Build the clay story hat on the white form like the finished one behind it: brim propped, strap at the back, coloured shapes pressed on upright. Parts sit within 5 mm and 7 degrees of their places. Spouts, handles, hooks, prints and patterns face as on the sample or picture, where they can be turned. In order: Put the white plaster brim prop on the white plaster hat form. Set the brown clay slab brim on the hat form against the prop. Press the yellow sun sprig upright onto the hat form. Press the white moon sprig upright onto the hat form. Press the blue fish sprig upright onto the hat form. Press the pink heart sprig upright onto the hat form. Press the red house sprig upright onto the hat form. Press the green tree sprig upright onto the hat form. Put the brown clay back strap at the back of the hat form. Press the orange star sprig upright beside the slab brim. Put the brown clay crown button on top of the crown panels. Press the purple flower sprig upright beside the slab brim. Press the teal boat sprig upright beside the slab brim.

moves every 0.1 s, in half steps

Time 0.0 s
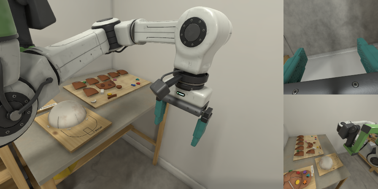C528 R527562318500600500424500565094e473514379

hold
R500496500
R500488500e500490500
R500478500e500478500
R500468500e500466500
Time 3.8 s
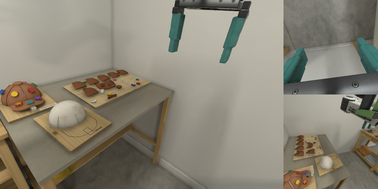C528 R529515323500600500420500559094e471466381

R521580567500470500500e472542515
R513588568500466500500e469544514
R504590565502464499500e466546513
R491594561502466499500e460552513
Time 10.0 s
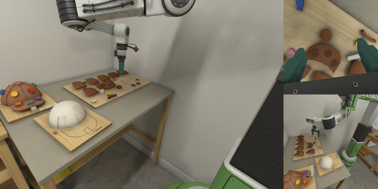C528 R474576471500600500507500400094e437500399

B514472528
B513476523
B511480519
B508484516
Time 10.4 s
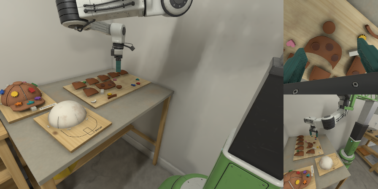C528 R467576474500600500515500401094e436500399

B506487513
B504491508
B502496504
hold
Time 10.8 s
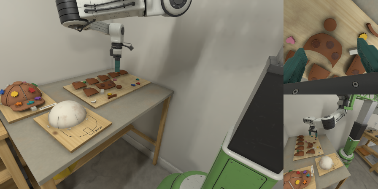C528 R465576475500600500517500401094e436500399

hold
hold
R496498495
R489498487500500500463
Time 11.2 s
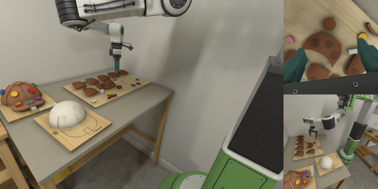C528 R465576474500600500517500401094e436500399

R477510477
R468526465
R459544457500498500500
R453558451e513516447
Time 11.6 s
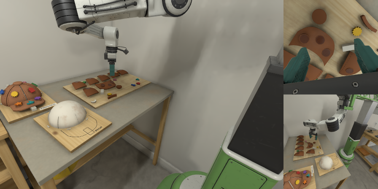C528 R457582466500600500518500402079e437502390

R452564449500498500500e515518448
R452562449e517520452
R458552454500498500500e517518458
R464542460e513512466
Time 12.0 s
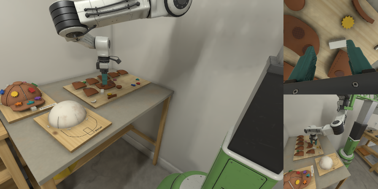C528 R448594456501600500519500402057e441506380

R475526471501498502500
R483512483
R491502493
hold
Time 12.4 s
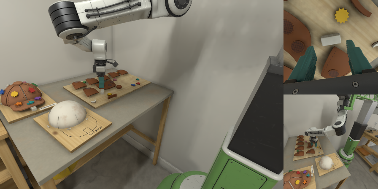C528 R445597453500600500520500402057e442506377

hold
hold
R502508499
R502518499
R502532499
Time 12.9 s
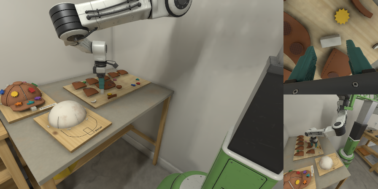C528 R445600453500600500520500402057e442508377

R502540499
R502538499
R500530500
R500526500
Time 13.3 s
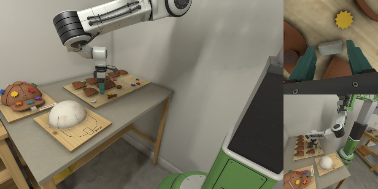C528 R445607453500600500519500402057e444513378

R500524500e501508508
R500520500
R500516500
hold
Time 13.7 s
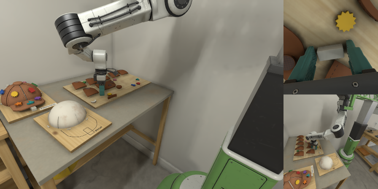C528 R445611453500600500520500402057e444514379

R500506500500500500460
R500506500500500500460
R500506500500500500460
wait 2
R502506499500500500460
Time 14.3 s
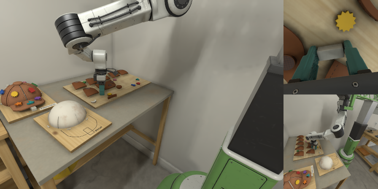C528 R445611453500600500519500402049e444514379

R502506499500500500460
R502506499500500500490
R502506499500500500490
R502506499500500500490
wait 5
R502496499
R502482499
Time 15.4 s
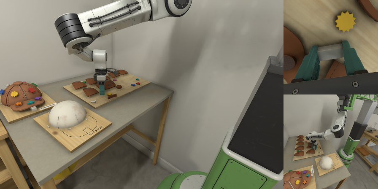C528 R445610453500600500519500402043e444514379

R501468497
R499462492
R501468472500496500500
R504476445500490500500
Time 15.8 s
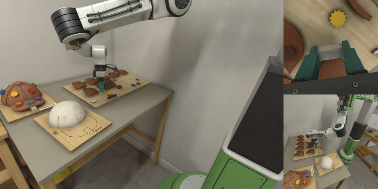C528 R445604450500600500520500402043e444511375

R509484418500482500500e525476423
R509486401500474500500e536474411
R510490392499472498500e548474402
R509490390499472498500e556476403
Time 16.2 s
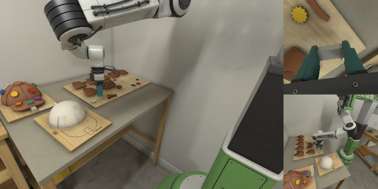C528 R447601428500600500538500408043e451505357

R509492390500470500500e564476407
R509494388500470500500e570474411
R510496388500472500500e575472418
R509496388500472500500e577470425
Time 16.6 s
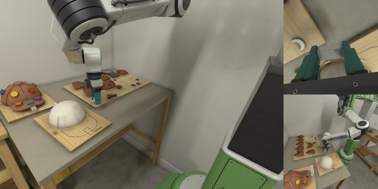C528 R449600407500600501555500417043e466500338

R509496390499470498500
R509496390499470498500
R510498388498472501500
R509498390498472501500
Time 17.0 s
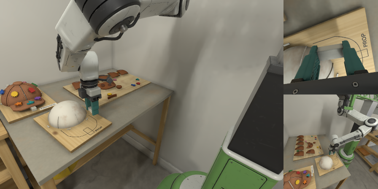C528 R451599381500600500573500432043e484494324

R509498401500474500500e570474464
R508500416500478500500
R504500439500484500500
R502500463500490500500
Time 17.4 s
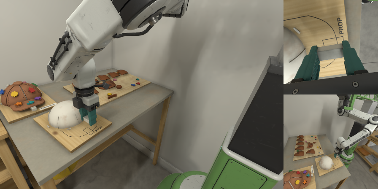C528 R452599365500600500582500443043e496490318

R501500485
R501498496
R500498500
hold
hold
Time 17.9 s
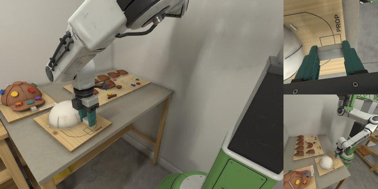C528 R452599364500600500583500444043e498490317

R500508500
R499518498
R497532499
R497540499
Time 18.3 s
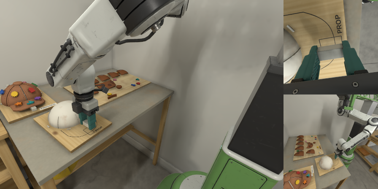C528 R452604364500600500583500444043e498493318

R499540498
R502532499e508534504
R500520500e515532501
R500512500499498503500e515526501
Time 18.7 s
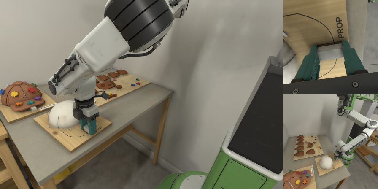C528 R452610364500600500583500444043e499500319

R500506500e509514501
R500502500500500500500
hold
hold
R500502500500500500512
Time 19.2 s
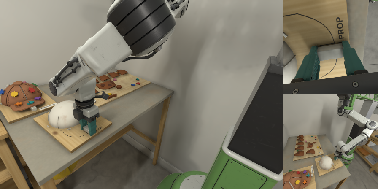C528 R452610364500600500583500444043e500501319

hold
hold
hold
hold
hold
